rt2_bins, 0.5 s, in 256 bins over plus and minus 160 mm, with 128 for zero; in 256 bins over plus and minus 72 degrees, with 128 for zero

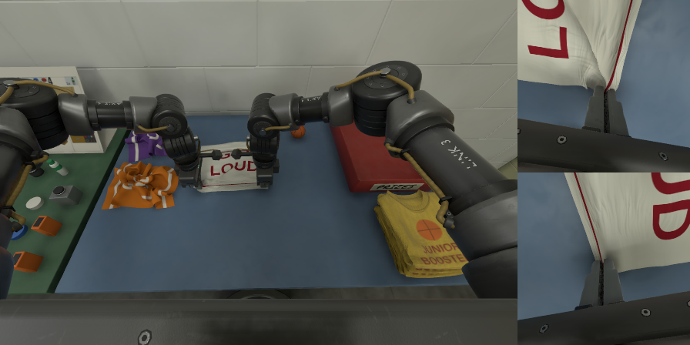R 513 -17 823, 0 0 -100, 100 3 0, 3. L 506 203 823, 1 0 -100, -100 -3 -1, 3. Base. Head 0 54. Camera 123 0 1429, 58 0 -81, 0 -100 0

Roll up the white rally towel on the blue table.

0 137 129 183 128 124 128 251 140 130 183 128 125 128 244 128 128 128 128 128
